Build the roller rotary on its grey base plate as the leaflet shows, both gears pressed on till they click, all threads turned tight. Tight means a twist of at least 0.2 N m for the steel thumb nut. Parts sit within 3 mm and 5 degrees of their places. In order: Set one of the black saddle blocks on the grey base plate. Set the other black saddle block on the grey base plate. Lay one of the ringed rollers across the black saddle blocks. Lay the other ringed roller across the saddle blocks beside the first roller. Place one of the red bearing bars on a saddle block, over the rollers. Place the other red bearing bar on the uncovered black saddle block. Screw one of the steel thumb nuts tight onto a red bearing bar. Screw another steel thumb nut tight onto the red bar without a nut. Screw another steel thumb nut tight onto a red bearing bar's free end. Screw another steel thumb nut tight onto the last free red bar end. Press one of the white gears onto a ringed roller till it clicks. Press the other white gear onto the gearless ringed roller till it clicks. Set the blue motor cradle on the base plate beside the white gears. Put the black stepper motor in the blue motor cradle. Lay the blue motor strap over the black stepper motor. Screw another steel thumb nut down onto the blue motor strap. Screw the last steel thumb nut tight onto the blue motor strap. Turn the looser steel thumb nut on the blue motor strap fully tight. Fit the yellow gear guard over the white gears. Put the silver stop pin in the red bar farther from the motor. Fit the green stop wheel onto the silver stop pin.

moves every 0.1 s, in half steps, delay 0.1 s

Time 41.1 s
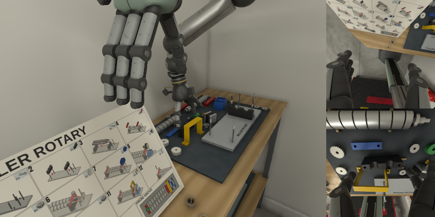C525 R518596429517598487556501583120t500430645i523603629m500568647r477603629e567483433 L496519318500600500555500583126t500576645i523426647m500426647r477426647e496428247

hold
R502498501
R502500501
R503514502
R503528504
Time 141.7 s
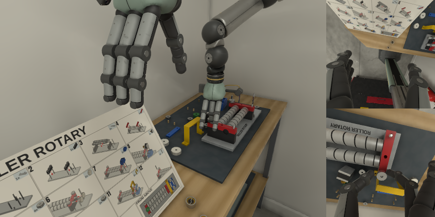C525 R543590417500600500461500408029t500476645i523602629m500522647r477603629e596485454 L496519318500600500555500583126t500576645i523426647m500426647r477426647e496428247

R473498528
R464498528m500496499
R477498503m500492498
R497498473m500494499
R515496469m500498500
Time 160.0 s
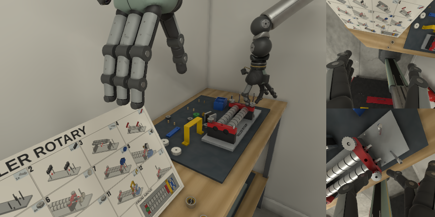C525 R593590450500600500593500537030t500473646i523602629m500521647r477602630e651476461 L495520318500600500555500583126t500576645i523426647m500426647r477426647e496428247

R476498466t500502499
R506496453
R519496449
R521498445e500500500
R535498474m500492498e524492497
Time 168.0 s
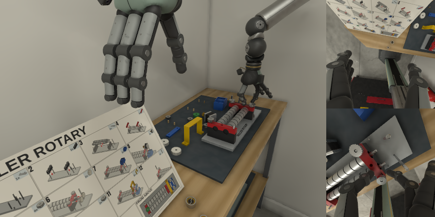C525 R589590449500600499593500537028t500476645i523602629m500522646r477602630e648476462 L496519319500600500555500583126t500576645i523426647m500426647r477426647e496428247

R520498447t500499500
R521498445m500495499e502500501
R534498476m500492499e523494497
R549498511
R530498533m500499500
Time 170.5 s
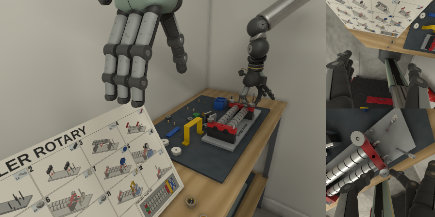C525 R590590443501600500593500537035t500476645i523602629m500529648r477602630e648477462 L496519319500600500555500583126t500576645i523426647m500426647r477426647e496428247

R552498509500502500500
R529498530m500499500
R495500541e496492503
R480500548e481494505
R479498557e486496504
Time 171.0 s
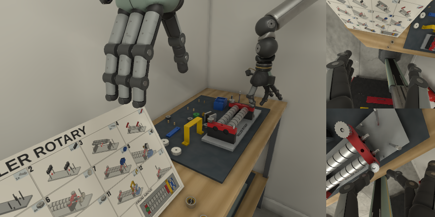C525 R596590444499600499593501537033t500471646i523602629m500522647r477602630e654475461 L496519318500600500555500583126t500576645i523426647m500426647r477426647e496428247

R486502529t500508499e482500504
R486502488t500506499
R494496469t500502500
R506494469
R506494481
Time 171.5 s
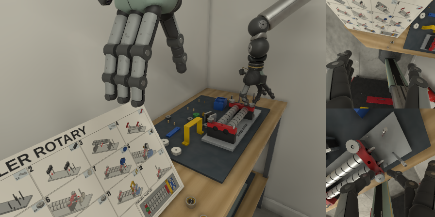C525 R592590447500600499593500536028t500477645i523602629m500522647r477602630e651475461 L496519319500600500555500583126t500576645i523426647m500426647r477426647e496428247

hold
hold
hold
hold
R504498497
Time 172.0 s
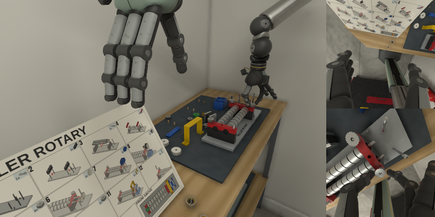C525 R593589445500600500593500536028t500477645i523602629m500522647r477602630e651476461 L496519319500600500555500583126t500576645i523426647m500426647r477426647e496428247

hold
R502500497500498500500
R502500497t500503500m500498500
Rt500506500m500495500
Rm500495500
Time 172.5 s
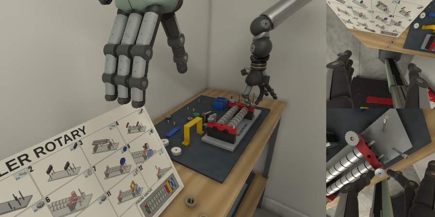C525 R593590445500600500593500537026t500477645i523602629m500521647r477602630e652476461 L496519319500600500555500583126t500576645i523426647m500426647r477426647e496428247

Rt500500499m500495500
Rm500495500
Rt500511496i500499501m500487495
Rt500528488i500497503m500466481r500497503
Rt500540477i500494505m500452462r500494505
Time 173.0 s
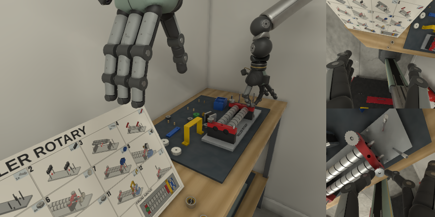C525 R593590445500600500593500537018t500479645i523602630m500515646r477602630e652476461 L496519319500600500555500583126t500576645i523426647m500426647r477426647e496428247

R501498498500502500500t500542473i500493506m500449457r500494505
R503500499500516500500t500540474i500493505r500494505
R501504498500528500500t500533478i500494505m500453460r500494505
R501504498500524500500i500493505r500493505
R501504498500518500500i500493504
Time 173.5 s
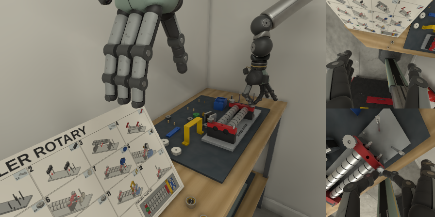C525 R593589445500600500597500524008t500487643i523592638m500512645r477592638e652476461 L496519319500600500555500583126t500576645i523426647m500426647r477426647e496428247

R501504498500514500500
R501504498500514500500i500496502r500496502
R501504498500514500500i500494503r500496502
R501504498500516500500i500493503r500496503
R501504498498524499500i500494503r500495503
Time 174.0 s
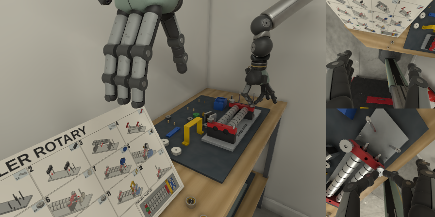C525 R593589445500600500599500512008t500487643i523582643m500512645r477586641e652476461 L496519319500600500555500583126t500576645i523426647m500426647r477426647e496428247

R501504498498534499500i500495502r500496502
R501504498500538500500r500501499
R501504498500538500500m500453459r500500499
R501506498500538500500r500498501
R500506500500540500500
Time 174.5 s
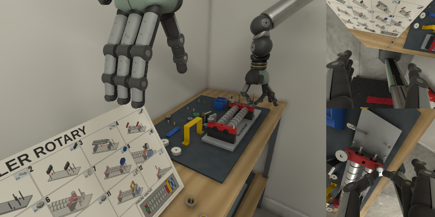C525 R593589444500600499598500480007t500487642i523578645m500511644r477583643e652476461 L496519318500600500555500583126t500576645i523426647m500426647r477426647e496428247

R500506500500540500500m500453460r500496502
R500506500500540500500
R500506500500538500500e492498502
R500506500500540500500
R502506501500540500500
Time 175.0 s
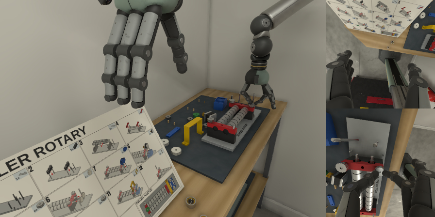C525 R593589444500600499588500452007t500487643i523578645m500511644r477579645e652476461 L496519318500600500555500583126t500576645i523426647m500426647r477426647e496428247

R502506501502542501500
R502506501502542501500
R502506501500542500500
R502506501500542500500
R502506501500542500500
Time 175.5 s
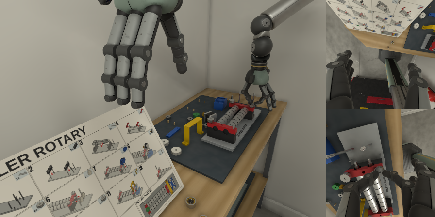C525 R593589444500600499567500425007t500487643i523578645m500511644r477579645e653477461 L496519318500600500555500583126t500576645i523426647m500426647r477426647e496428247

R502506501500542500500
R502506501500542500500
R502506501501542498500
R503506502501544498500
R503506502500544500500
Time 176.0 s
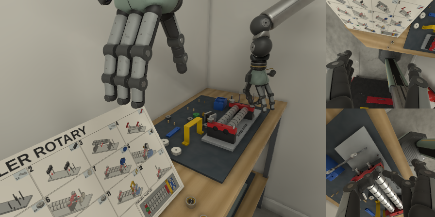C525 R592589444500600499539499408007t500487643i523578645m500511644r477579645e653477461 L496519318500600500555500583126t500576645i523426647m500426647r477426647e496428247

R503506502500544500500
R505506503501544498500
R505506503501542498500
R508508502501530498500
Re496498503
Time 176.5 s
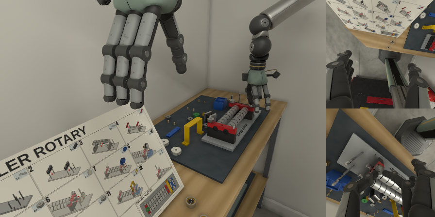C525 R591589444499600499507499400008t500486643i523578645m500512645r477579645e653478461 L495519318500600500555500583126t500576645i523426647m500426647r477426647e496428247

hold
hold
R503500499500500500500
hold
hold
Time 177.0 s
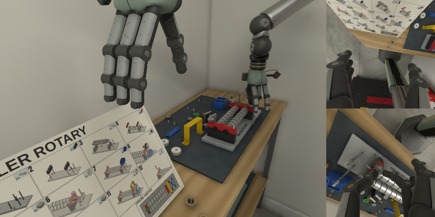C525 R591589444499600499507499400008t500486643i523578645m500511645r477579645e653477461 L496519318500600500555500583126t500576645i523426647m500426647r477426647e496428247

hold
R501498498500500500500
hold
hold
hold
Rt500535476m500453459r500499500
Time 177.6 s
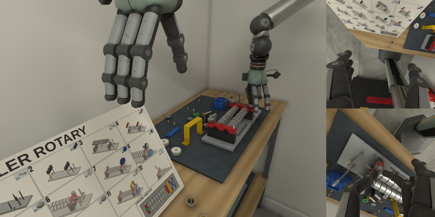C525 R591588444499600499508499400008t500486643i523578645m500511645r477578645e653477461 L496519319500600500555500583126t500576645i523426647m500426647r477426647e496428247

Rt500531481i500503499m500457467r500502499
Rt500514493i500513493m500477487r500512493
Rt500495501i500516491m500503500r500518489
Rt500489502i500518489m500512502r500518489
Rt500487502i500515489m500515502r500513491
Rt500486502m500512502r500509493
Rt500492501m500505501
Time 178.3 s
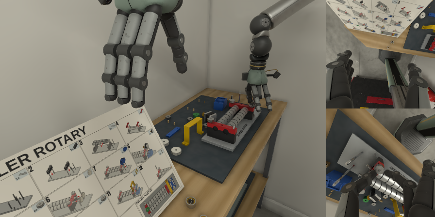C525 R591588444499600499507499400027t500477645i523600632m500522646r477599632e653477461 L496519319500600500555500583126t500576645i523426647m500426647r477426647e496428247

Rt500498500i500504496
R505492498501506498500t500501500i500504496
R509478500502510497500t500502500m500499500
R486468504500518500500
R448466507497532501500m500500499
